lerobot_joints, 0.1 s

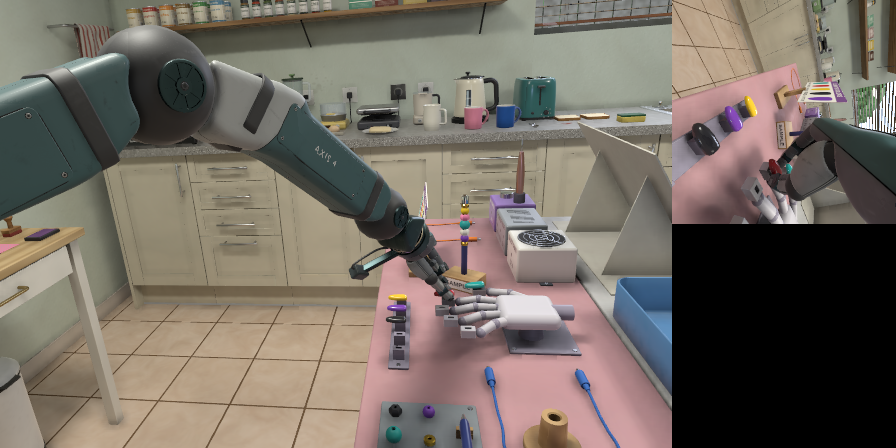R joints 35 65 65 2 -44, 683 -458 65, 2 -53 -85, 100 -3 4, 3, tips 14 33 124, 16 58 126, 7 45 63. Torso joints 650. Base. Camera -81 -402 452, 93 16 -32, 14 -99 -7
{"j1.pos": 35.4, "j2.pos": 65.0, "j3.pos": 64.6, "j4.pos": 1.6, "j5.pos": -44.3, "grip.pos": 3, "thumb_x.pos": 14.1, "thumb_y.pos": 33.3, "thumb_z.pos": 124.0, "index_x.pos": 15.9, "index_y.pos": 58.4, "index_z.pos": 125.5, "middle_x.pos": 6.8, "middle_y.pos": 44.7, "middle_z.pos": 63.1, "t1.pos": 649.7, "forward.pos": 0.0, "left.pos": 0.0, "turn_left.pos": 0.0}

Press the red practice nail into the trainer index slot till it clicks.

{"j1.pos": 35.5, "j2.pos": 65.5, "j3.pos": 63.6, "j4.pos": 2.5, "j5.pos": -42.8, "grip.pos": 0, "thumb_x.pos": 20.0, "thumb_y.pos": 65.9, "thumb_z.pos": 108.1, "index_x.pos": 22.7, "index_y.pos": 26.3, "index_z.pos": 107.5, "middle_x.pos": 6.8, "middle_y.pos": 44.8, "middle_z.pos": 64.0, "t1.pos": 649.6, "forward.pos": -0.1, "left.pos": 0.0, "turn_left.pos": 0.0}
